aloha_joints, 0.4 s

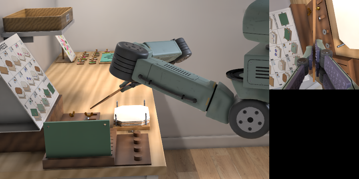R joints -11 110 90 110 124 103 -12, 751 -284 159, 81 19 -56, -56 -3 -83, 3. Torso joints 592. Base. Camera -13 1129 587, 44 -86 -27, -89 -45 -3
[-0.195, 1.920, 1.577, 1.915, 2.166, 1.791, -0.204, 0.03, 0.592, 0.000, 0.000, 0.000]

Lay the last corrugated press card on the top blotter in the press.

[0.205, 1.913, 1.819, 1.668, 2.177, 1.996, -0.540, 0.00, 0.592, 0.000, 0.000, 0.000]
